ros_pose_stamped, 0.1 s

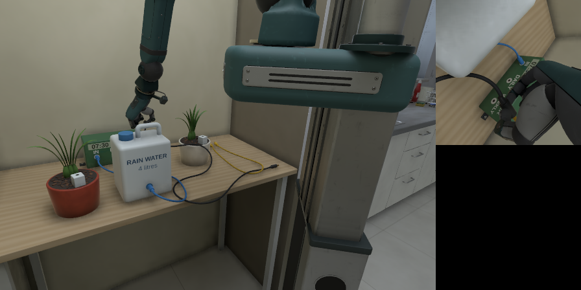R 506 -307 178, -9 -63 -77, 81 41 -42, 3, tips 16 31 107, 19 54 109, 7 45 63. Base. Camera 87 574 466, 14 -92 -35, -98 -17 4
pose: {position: {x: 0.5061, y: -0.3074, z: 0.1779}, orientation: {x: 0.444, y: 0.831, z: -0.315, w: 0.115}}
gripper: {position: 0.0030}
thumb: {thumb_x: 0.0163, thumb_y: 0.0315, thumb_z: 0.1074}
index: {index_x: 0.0189, index_y: 0.0540, index_z: 0.1090}
middle: {middle_x: 0.0066, middle_y: 0.0448, middle_z: 0.0627}
base: {forward: 0.0000, left: 0.0000, turn_left: 0.000}

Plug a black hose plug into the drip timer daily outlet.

pose: {position: {x: 0.5528, y: -0.2855, z: 0.1536}, orientation: {x: 0.397, y: 0.856, z: -0.313, w: 0.107}}
gripper: {position: 0.0000}
thumb: {thumb_x: 0.0171, thumb_y: 0.0432, thumb_z: 0.0985}
index: {index_x: 0.0237, index_y: 0.0329, index_z: 0.0919}
middle: {middle_x: 0.0065, middle_y: 0.0449, middle_z: 0.0627}
base: {forward: 0.0001, left: 0.0000, turn_left: 0.000}
